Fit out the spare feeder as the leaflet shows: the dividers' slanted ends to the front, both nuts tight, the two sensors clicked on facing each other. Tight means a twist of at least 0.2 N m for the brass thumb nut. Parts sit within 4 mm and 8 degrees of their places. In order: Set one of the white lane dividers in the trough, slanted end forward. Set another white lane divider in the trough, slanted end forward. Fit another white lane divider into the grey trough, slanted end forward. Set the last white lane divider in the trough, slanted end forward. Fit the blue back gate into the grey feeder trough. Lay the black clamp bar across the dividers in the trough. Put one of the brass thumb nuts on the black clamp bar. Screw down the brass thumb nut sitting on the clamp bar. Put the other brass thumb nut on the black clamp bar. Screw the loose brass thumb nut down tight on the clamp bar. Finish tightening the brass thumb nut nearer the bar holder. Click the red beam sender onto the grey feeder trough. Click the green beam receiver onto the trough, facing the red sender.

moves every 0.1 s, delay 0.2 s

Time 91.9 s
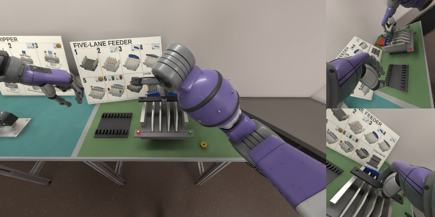C549 R502584333501600500498500600016t516532624i524564625m506564625r490543556e561577286 L424577323500600500423500436016t515468624i524438625m506438625r490459565e376528241 E500550

R501505499
R501503500
R500502500
hold
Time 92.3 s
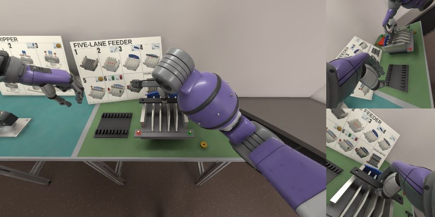C549 R502586333500600500500500600016t516532624i524564625m506564625r490543556e561578286 L424577323500600500423500436016t515468624i524438625m506438625r490459565e376528241 E500550

hold
hold
R500499500500501500500
R500500500
R500501500
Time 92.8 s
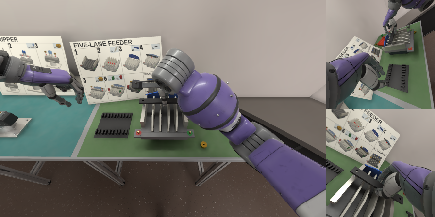C549 R502586333500600500500500600016t516532624i524564625m506564625r490543556e561579285 L424577323500600500423500436016t515468624i524438625m506438625r490459565e376528241 E500550

R500503500
R500504500
R500504499
hold
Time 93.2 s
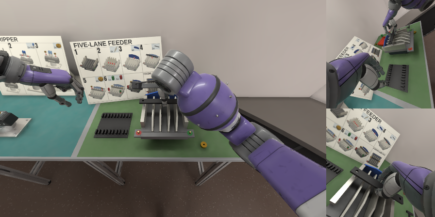C549 R502587333500600500501500600016t516532624i524564625m506564625r490543556e561579285 L424577323500600500423500436016t515468624i524438625m506438625r490459565e376528241 E500550

hold
R500500500
hold
R500501500
R500504500
R500508500
R500509500
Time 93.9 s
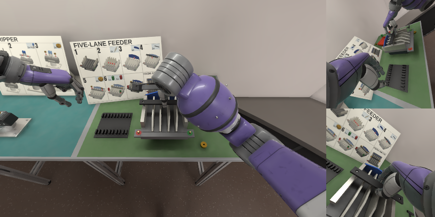C549 R502588333500600500501500600016t516532624i524564625m506564625r490543556e561580285 L424577323500600500423500436016t515468624i524438625m506438625r490459565e376528241 E500550

R500509500
hold
hold
R500500500
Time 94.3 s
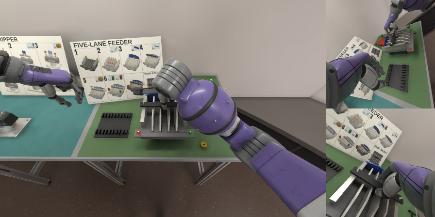C549 R502592333501600500501500600016t516532624i524564625m506564625r490543556e562581283 L424577323500600500423500436016t515468624i524438625m506438625r490459565e376528241 E500550

hold
Rt501518494i499491497m499490496
Rt500506498i500497499m500497499
Rt500499500i500501500m500501500
Rt500499500i500501500m500501500
Rt500499500i500502500m500502500
Rt500498500i500502500m500502500
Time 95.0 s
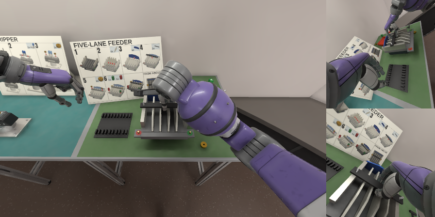C549 R502593333501600500501500600019t515530624i524565625m506565626r490543556e562582283 L424577323500600500423500436016t515468624i524438625m506438625r490459565e376528241 E500550

Rt500494500i500505500m500505500r500499502
Ri500504500m500504500r500499505
Ri500502500r500499505
Rr500499505
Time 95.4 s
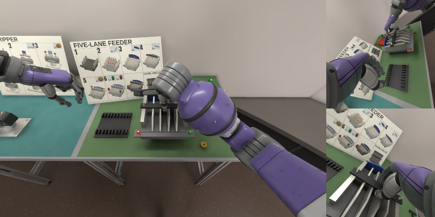C549 R502592333500600500501500600027t515527624i524568625m506569626r490542557e562581283 L424577323500600500423500436016t515468624i524438625m506438625r490459565e376528241 E500550

Rr500499505
Rm500499500r500499505
R500498500
R500489500
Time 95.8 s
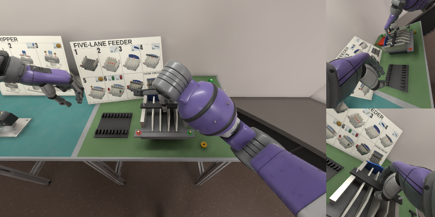C549 R502592333500600500501500600031t515524624i524569625m506570626r490541563e562581283 L424577323500600500423500436016t515468624i524438625m506438625r490459565e376528241 E500550

R503480499500499500500
R517476498500494500500
R532477496500488500500
R544481494500484500500e546492490
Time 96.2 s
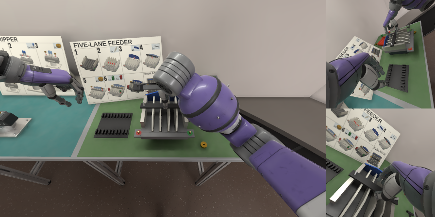C549 R503586332500600500499500600030t515524624i524569625m506569626r490540566e562580284 L424577323500600500424500436016t515468624i524438625m506438625r490459565e376528241 E500550

R552486492500482500500e560486483
R554489492500482500500e565481476
R555490492499482500500e560481470
R554492492499483501500
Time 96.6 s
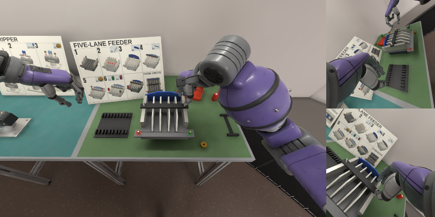C549 R523579330500600501475499597030t515524624i524569625m506569626r490540566e580576280 L424577323500600500423500436016t515468624i524438625m506438625r490459565e376528241 E500550

R555493492499483501500
R555494492499482500500
R555496492499482500500
R555498492500482500500
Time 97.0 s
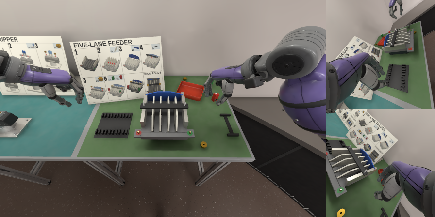C549 R547575326500600500450500587030t515524624i524569625m506569626r490540566e604568265 L424577323500600500423500436016t515468624i524438625m506438625r490459565e376528241 E500550

R553500492500483500500
R544505494500485500500e512491477
R531509496500489500500
R517507497499494499500
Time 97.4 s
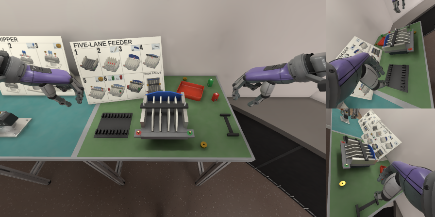C549 R570575323500600500429499571030t515524624i524569625m506569626r490540566e617559249 L424577323500600500423500436016t515468624i524438625m506438625r490459565e376528241 E500550

hold
hold
R499501500500500500500
hold
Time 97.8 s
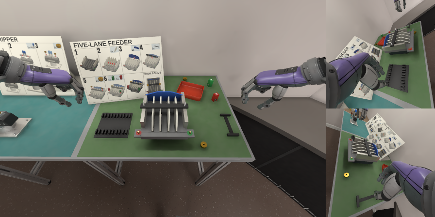C549 R577577322500600500424500565030t515524624i524569625m506569626r490540566e619558245 L424577323500600500424500436016t515468624i524438625m506438625r490459565e376528241 E500550

hold
hold
B508500500
B522499500
B537498501
